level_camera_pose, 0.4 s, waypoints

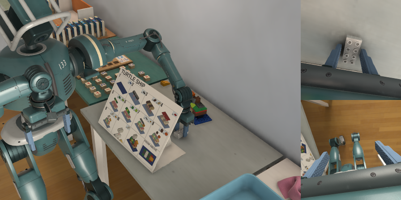R -299 683 785, 0 100 0, -73 0 -69, 110. L 155 1015 1213, 1 100 0, 63 0 -78, 44. Base. Camera 1795, 1 57 82, 100 -1 0
R425671446500600500427500431110 L539754553501600500563500422044 B500500500

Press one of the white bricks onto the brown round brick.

L539754553501600500563500423017
